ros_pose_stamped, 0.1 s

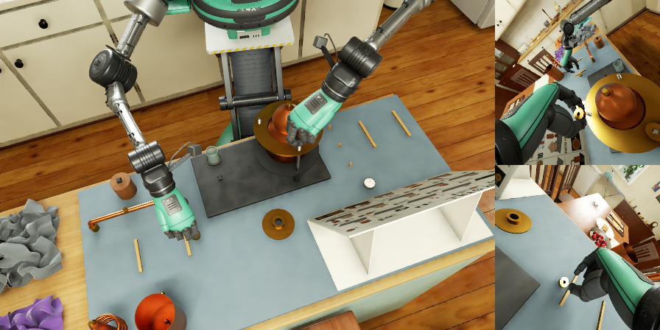R 646 -210 81, 1 0 -100, 92 39 0, 9, tips 15 30 125, 15 64 126, 7 43 75, -10 41 66, -21 39 59. L 515 84 230, 1 1 -100, -39 92 1, 17, tips 15 -29 124, 24 -60 125, 5 -61 125, -10 -42 56, -22 -42 51. Base. Camera 999 -45 929, -52 -1 -85, 9 99 -7
right_pose: {position: {x: 0.6459, y: -0.2101, z: 0.0810}, orientation: {x: 0.550, y: 0.835, z: 0.000, w: 0.003}}
right_gripper: {position: 0.0090}
right_thumb: {thumb_x: 0.0151, thumb_y: 0.0295, thumb_z: 0.1245}
right_index: {index_x: 0.0152, index_y: 0.0638, index_z: 0.1258}
right_middle: {middle_x: 0.0066, middle_y: 0.0432, middle_z: 0.0746}
right_ring: {ring_x: -0.0097, ring_y: 0.0405, ring_z: 0.0657}
right_little: {little_x: -0.0214, little_y: 0.0392, little_z: 0.0595}
left_pose: {position: {x: 0.5153, y: 0.0840, z: 0.2303}, orientation: {x: -0.199, y: 0.980, z: 0.004, w: 0.005}}
left_gripper: {position: 0.0169}
left_thumb: {thumb_x: 0.0153, thumb_y: -0.0287, thumb_z: 0.1241}
left_index: {index_x: 0.0244, index_y: -0.0604, index_z: 0.1254}
left_middle: {middle_x: 0.0051, middle_y: -0.0608, middle_z: 0.1252}
left_ring: {ring_x: -0.0100, ring_y: -0.0421, ring_z: 0.0561}
left_little: {little_x: -0.0219, little_y: -0.0421, little_z: 0.0508}
base: {forward: 0.0000, left: 0.0000, turn_left: 0.000}

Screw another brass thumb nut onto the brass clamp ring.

right_pose: {position: {x: 0.6455, y: -0.2098, z: 0.0812}, orientation: {x: 0.550, y: 0.835, z: 0.001, w: 0.003}}
right_gripper: {position: 0.0093}
right_thumb: {thumb_x: 0.0147, thumb_y: 0.0291, thumb_z: 0.1248}
right_index: {index_x: 0.0150, index_y: 0.0640, index_z: 0.1258}
right_middle: {middle_x: 0.0066, middle_y: 0.0432, middle_z: 0.0748}
right_ring: {ring_x: -0.0097, ring_y: 0.0405, ring_z: 0.0658}
right_little: {little_x: -0.0212, little_y: 0.0394, little_z: 0.0587}
left_pose: {position: {x: 0.5141, y: 0.0786, z: 0.2256}, orientation: {x: -0.192, y: 0.981, z: 0.003, w: 0.005}}
left_gripper: {position: 0.0022}
left_thumb: {thumb_x: 0.0182, thumb_y: -0.0556, thumb_z: 0.1137}
left_index: {index_x: 0.0216, index_y: -0.0464, index_z: 0.1203}
left_middle: {middle_x: 0.0053, middle_y: -0.0479, middle_z: 0.1192}
left_ring: {ring_x: -0.0105, ring_y: -0.0416, ring_z: 0.0567}
left_little: {little_x: -0.0214, little_y: -0.0417, little_z: 0.0511}
base: {forward: 0.0000, left: 0.0001, turn_left: 0.000}
